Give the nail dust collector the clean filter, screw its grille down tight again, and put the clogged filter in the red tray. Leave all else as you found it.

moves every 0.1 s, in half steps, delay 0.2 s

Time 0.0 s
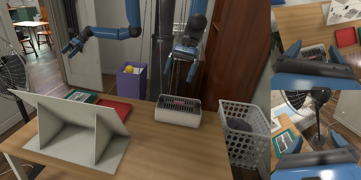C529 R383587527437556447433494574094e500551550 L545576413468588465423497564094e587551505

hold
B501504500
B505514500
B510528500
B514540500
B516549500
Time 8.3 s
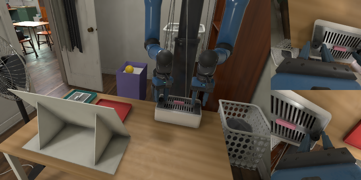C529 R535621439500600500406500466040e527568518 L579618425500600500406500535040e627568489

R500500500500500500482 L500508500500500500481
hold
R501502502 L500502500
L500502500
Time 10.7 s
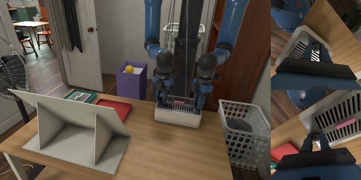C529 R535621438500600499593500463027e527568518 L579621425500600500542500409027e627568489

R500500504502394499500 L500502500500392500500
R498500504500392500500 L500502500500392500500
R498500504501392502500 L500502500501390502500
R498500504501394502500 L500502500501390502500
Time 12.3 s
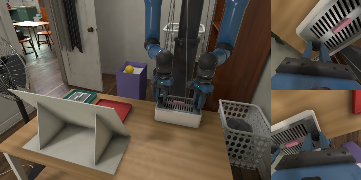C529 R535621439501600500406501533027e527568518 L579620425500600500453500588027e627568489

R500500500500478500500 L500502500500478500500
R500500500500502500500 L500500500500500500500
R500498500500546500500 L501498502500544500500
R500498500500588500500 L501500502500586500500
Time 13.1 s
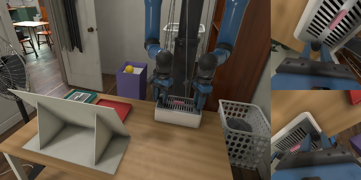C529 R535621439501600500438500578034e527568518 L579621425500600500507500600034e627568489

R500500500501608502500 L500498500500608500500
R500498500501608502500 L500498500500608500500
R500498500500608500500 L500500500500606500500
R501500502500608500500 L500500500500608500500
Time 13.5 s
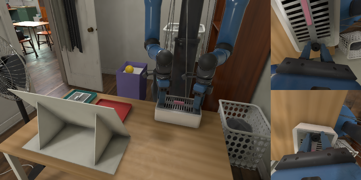C529 R535621439500600500516500599034e527568518 L579621425500600500578500562034e627568489

R501500502500608500500 L500500500498608501500
R500500500500608500500 L500500500498608501500
R500500500500608500500 L500500500500608500500
R500500500500608500500 L500500500499608498500
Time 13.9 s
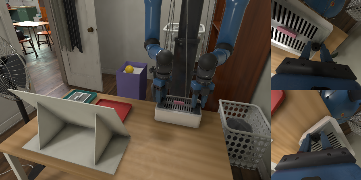C529 R535621439500600500584500555034e527568518 L579621425499600500599501484034e628568489

R500500500500608500500 L500500500499608498500
R500500500500606500500 L501498502500608500500
R500498500500606500500 L500498500500606500500
R500498500500608500500 L500500500500606500500
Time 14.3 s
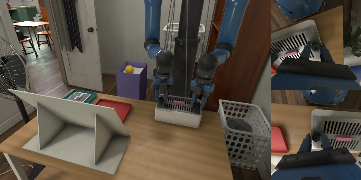C529 R535621439500600500597500476034e527568518 L579621425500600500555500416034e627568489

R500500500499608498500 L500500500500608500500
R500500500499608498500 L500500500500608500500
R500500500500608500500 L500500500498608501500
R500500500500608500500 L500500500498608501500
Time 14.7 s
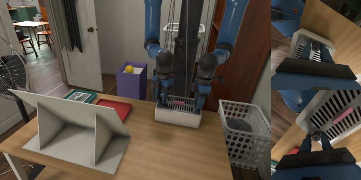C529 R535621439501600500548499412034e527568518 L579621425500600500476500403034e627568489

R501500502500608500500 L501500502500608500500
R501500502500608500500 L500498500499608498500
R500498500500606500500 L500498500499608498500
R500498500500606500488 L500500500500606500488
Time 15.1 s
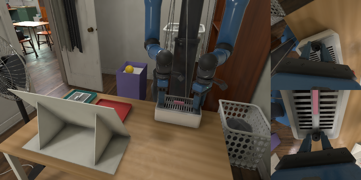C529 R535621439500600500467500406034e527568518 L580621425500600500412500452034e627568489

R500500500500608500500 L500500500500608500500
R500500500500600500500 L500500500498600501500
R500500500500562500500 L500500500500560500500
L500500500500520500500
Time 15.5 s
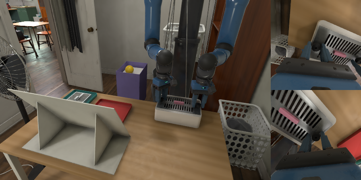C529 R535621439500600500410500457032e527568518 L579621425500600500405500530027e627568489

hold
R500500500500500500500 L500500500500500500494
R500500500500500500494
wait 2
R500500500500454500500 L500500500501454502500
R500500500500408500500 L500500500501408502500
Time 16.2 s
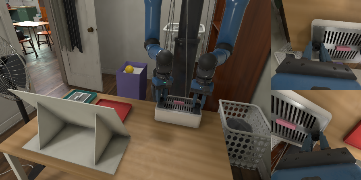C529 R535621439500600500406500466027e527568518 L579621425500600500408500539027e627568489

R500500500500394500500 L500500500500394500500
R500500500500392500500 L500500500500394500500
R500500500500392500500 L500500500500392500500
R500500500500392500500 L500500500500392500500
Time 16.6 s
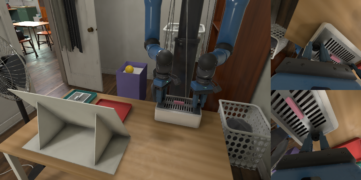C529 R535621439500600500455500411027e527568518 L579621425500600500406500465027e627568489

R501500502500392500500 L500500500500392500500
R501498502500392500500 L500500500500392500500
R501500502500394500500 L500500500501394502500
R501500502500392500500 L500500500501392502500
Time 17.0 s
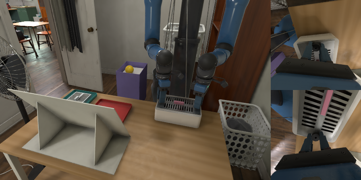C529 R535621438500600500535500406027e527568518 L580621425500600500463500407027e627568489

R501500502500392500500 L500500500500392500500
R499500503500392500500 L500500500500392500500
R499498503500392500500 L500500500500392500500
R499498503500392500500 L500500500500392500500
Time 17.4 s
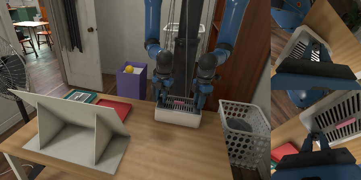C529 R535621438500600500593500462027e527568518 L579621425500600500543500410027e628568489

R499500503500392500500 L500500500500392500500
R498500504500392500500 L500500500501392502500
R498500504502392499500 L500500500501392502500
R498500504502392499500 L500500500500392500500
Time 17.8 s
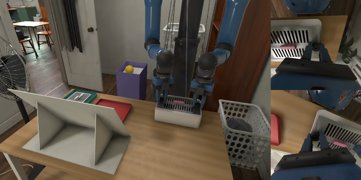C529 R535621438500600500594500533027e527568518 L579621425500600499592500461027e628568489

R498498504500392500500 L500500500502392499500
R498498504500394500500 L500500500501392502500
R497498502500394500500 L500500500500392500500
R497500502500392500500 L500500500500392500500
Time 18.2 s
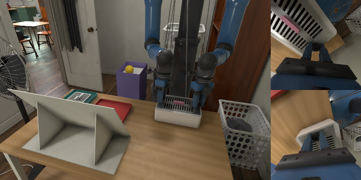C529 R536621438500600500530500595027e527568518 L579621425500600500586500551027e627568489

R497500502500392500500 L500500500500394500500
R497498502500392500500 L500500500500392500500
R496498500500394500500 L500500500500392500500
R496498500500394500500 L500500500500394500500
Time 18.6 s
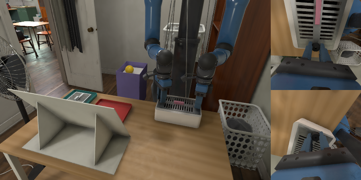C529 R536621439501600500450500586027e527568518 L579620425500600500521500598027e627568489

R497498499498408501500 L500500500500408500500
R497500499498424501510 L500500500500424500510
R497500499500442500507 L501500502501442502507
R497500499500460500500 L501500502501460502500
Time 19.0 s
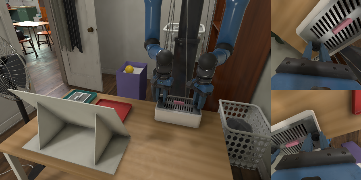C529 R535621439500600500406500533027e527568518 L579620425500600499453500588027e627568489

R497500499498478501500 L500498500500478500500
R497500499498500501500 L499498498500500500500
R500498500500546500500 L497500499500546500500
R500498500500588500500 L500500500500588500500
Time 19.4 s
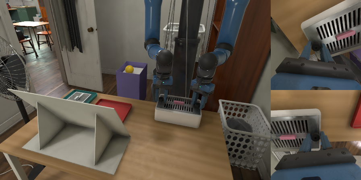C529 R535621439500600500401500516034e527568518 L580620425499600500438500579034e628568489

R500500500500604500500 L501500502500604500500
R501500502500606500500 L500500500500606500500
R501500502500608500500 L500500500499608498500
R500500500500608500500 L500498500498608501500
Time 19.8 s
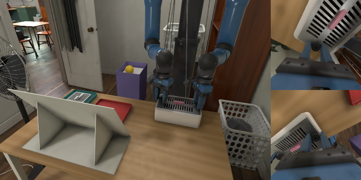C529 R535621439500600500438500578034e527568518 L579621425499600500507500600034e627568489

R500500500500608500500 L500498500500608500500
R500498500500608500500 L500500500500608500500
R500498500500608500500 L500500500500608500500
R500500500500608500500 L501500502500608500500
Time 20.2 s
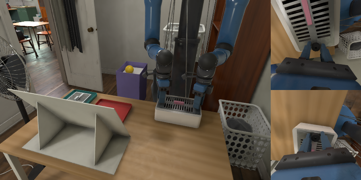C529 R535620439500600500516500599034e527568518 L579620425500600500579500562034e627568489

R500500500500608500500 L500500500500608500500
R500500500500606500500 L500500500500606500500
R500500500500606500500 L500498500500608500500
R500500500500608500500 L500498500498608501500
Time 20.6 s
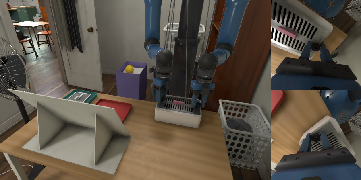C529 R535620439500600500577500563034e527568518 L579621425500600500600500494034e627568489

R500498500500608500500 L500500500498608501500
R500498500500608500500 L500500500499608498500
R502500499499608498500 L500500500499606498500
R500500500499608498500 L500500500500606500500
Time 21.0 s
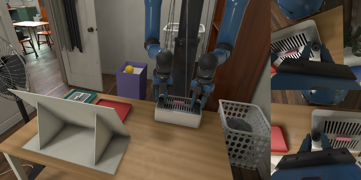C529 R535620439500600500597500476034e527568518 L579620425500600500555500416034e627568489

R498500501502606499500 L501500502500608500500
R500500500502608499500 L500498500500608500500
R502500499500608500500 L500500500500608500500
R501498502500608500500 L500500500500608500500
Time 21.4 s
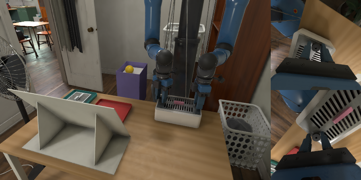C529 R535621439501600500548500412034e527568518 L579620425500600500476500403034e627568489

R501498502500608500500 L500500500498608501500
R500500500500606500500 L500498500498608501500
R500500500500608500500 L501500502500608500500
R500500500500608500488 L500500500500608500488
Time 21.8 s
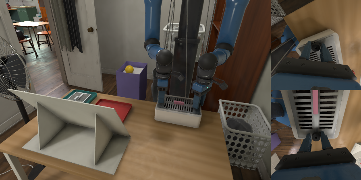C529 R535620439501600500468500405034e527568518 L579620425499600500412499452034e627568489

R500500500500608500500 L500500500500606500500
R500500500500600500500 L500498500498600501500
R500500500500562500500 L500498500498562501500
L500500500500520500500
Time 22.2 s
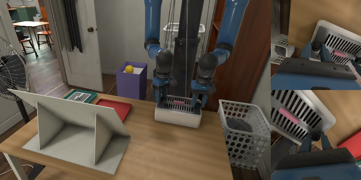C529 R535621439501600500409501458028e527568518 L579620425499600500405499530027e627568489

hold
R498498501500500500494 L500500500500500500494
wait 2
R500498500500454500500 L501500502499454498500
R500498500500408500500 L501500502499408498500
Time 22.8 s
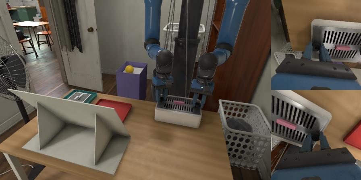C529 R535621439501600500406500466027e527568518 L579620425499600500408499539026e627568489

R500498500500394500500 L501500502502394499500
R500498500500392500500 L500500500502392499500
R500498500500392500500 L500500500502392499500
R500498500500392500500 L500500500502392499500
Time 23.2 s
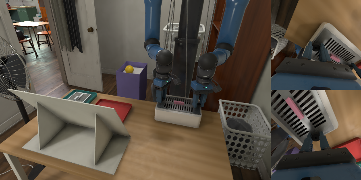C529 R535621439501600500455500411027e527568518 L579620425499600500406499465026e628568489

R500498500500392500500 L500500500502392499500
R501498502498392501500 L500500500500392500500
R501498502500392500500 L500500500500392500500
R499498503500392500500 L500500500501392502500
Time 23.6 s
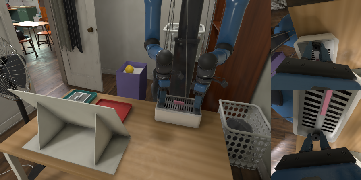C529 R535620438500600500535500406027e527568518 L580620425500600499462499407026e628568489

R499498503500392500500 L500500500501392502500
R499498503500392500500 L500500500501392502500
R499498503500392500500 L500500500502392499500
R499498503500392500500 L500500500503392501500
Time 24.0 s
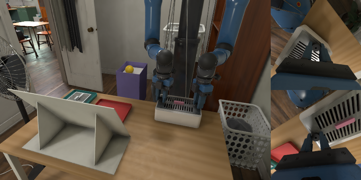C529 R535620438500600500588500453027e527568518 L580620425500600499533500406026e628568489

R499498503500392500500 L500500500501392502500
R499498503500392500500 L500500500500392500500
R498498504500392500500 L500500500500392500500
R498498504501394502500 L500500500500392500500
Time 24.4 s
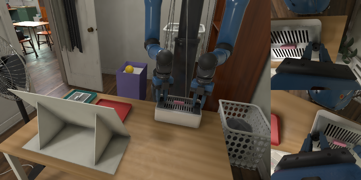C529 R535620438501600499590500543027e527568518 L579620425500600500596500471026e627568489

R497498502501394502500 L500500500500392500500
R497498502500392500500 L500500500500394500500
R497498502500392500500 L500500500500392500500
R497498502501392502500 L500500500500392500500
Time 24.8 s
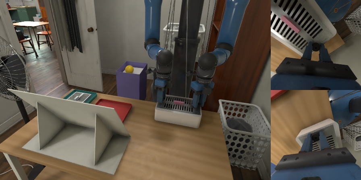C529 R536620438501600500530500595027e527568518 L579620425500600500587500550026e627568489

R497498502499392503500 L500500500500392500500
R497498502498392501500 L500500500500392500500
R497498502500392500500 L500500500500392500500
R497498499500396500500 L500500500500394500500
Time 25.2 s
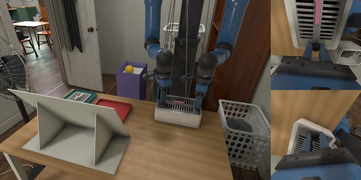C529 R536620439501600500450500586027e527568518 L579620425500600500521500598026e627568489

R497498499498408501500 L501500502501408502500
R497498499498422501510 L501500502501424502510
R497498499500442500507 L501500502500442500507
R497498499500460500500 L501500502502458499500
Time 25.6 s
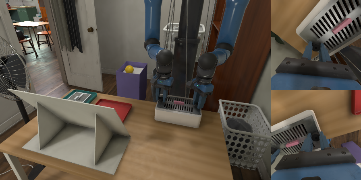C529 R535620439500600500406500533027e527568518 L579620425500600499453500588026e627568489

R498500501500478500500 L501500502502478499500
R501500502500502500500 L500500500500502500500
R500500500500546500500 L500498500500546500500
R500500500500586500500 L500498500500586500500
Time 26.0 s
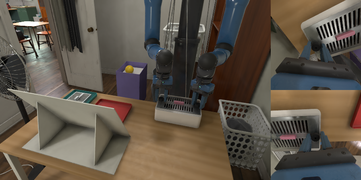C529 R535620439500600500401500517034e527568518 L579620425500600500439500579033e627568489

R500500500500606500500 L500500500500604500500
R500498500500608500500 L500500500500608500500
R500498500500608500500 L500500500500610500500
R500500500500608500500 L500498500500608500500
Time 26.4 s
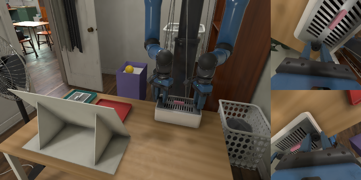C529 R535620438501600500438500578034e527568518 L580620425500600500507500600033e627568489

R500500500501608502500 L500500500500606500500
R500500500501608502500 L500500500500608500500
R500500500500608500500 L500500500500608500500
R501500502500608500500 L500498500500608500500
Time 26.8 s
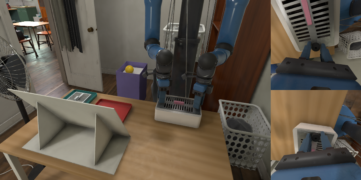C529 R535620438500600500516500599034e527568518 L580620425500600500578500562033e627568489

R500498500500608500500 L500498500500608500500
R500498500500606500500 L500500500500608500500
R500500500500608500500 L500500500500608500500
R500500500500608500500 L500500500500606500500
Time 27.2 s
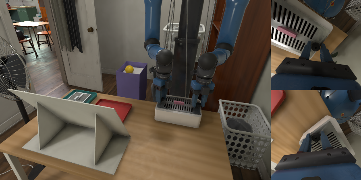C529 R535620438500600500584500555034e527568518 L580620425500600500599500484033e627568489

R500500500500608500500 L500500500500608500500
R500500500500606500500 L500500500500608500500
R500500500500608500500 L500498500500608500500
R500498500500608500500 L498498501500608500500
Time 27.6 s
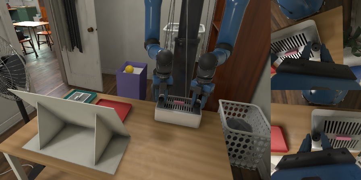C529 R535620438500600500597500476034e527568518 L580620425500600500555500417033e627568489

R501498502500606500500 L498500501500606500500
R500500500500608500500 L501500502498608501500
R500500500500608500500 L500500500498608501500
R500500500500608500500 L500500500499608498500
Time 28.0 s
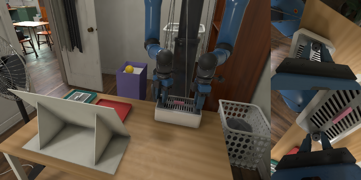C529 R535620439500600500548500412034e527568518 L579620425499600500476500403033e627568489

R501500502500608500500 L500500500499608498500
R500500500500608500500 L500500500500608500500
R500498500500608500500 L500498500500608500500
R500498500500608500488 L500498500500608500488
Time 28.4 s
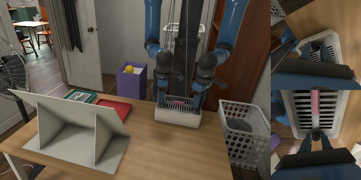C529 R535620439500600500468500405034e527568518 L579620425500600500412500452033e627568489

R500500500500606500500 L500500500500606500500
R500500500500600500500 L501500502500600500500
R500500500498562501500 L500500500498562501500
hold
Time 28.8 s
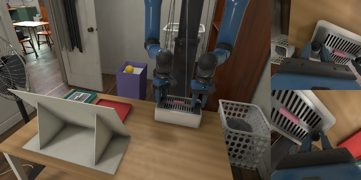C529 R535620439501600500409501458027e527568518 L579620425500600500405500530027e627568489

R498500501500502500500 L500500500500502500500
R498500501500500500494 L500500500500500500494
hold
hold
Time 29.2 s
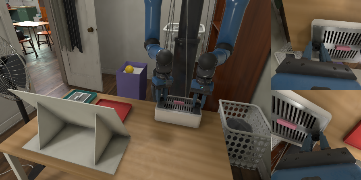C529 R535620439501600500406500466027e527568518 L579620425500600500408500539027e627568489

R498500501501454502500 L500500500500454500500
R498500501501408502500 L500500500501408502500
R498500501500392500500 L500500500501394502500
R500500500500392500500 L500498500500392500500
R500500500498392501500 L500498500500392500500
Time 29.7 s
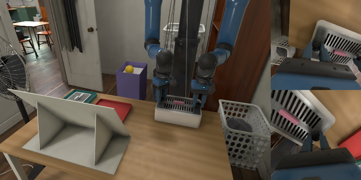C529 R535620438501600500430500429027e527568518 L579620425500600500400500495027e627568489

R498500501500392500500 L500500500500392500500
R498500501500392500500 L500500500500392500500
R498500501500392500500 L500500500501394502500
R499500503500392500500 L500500500501392502500
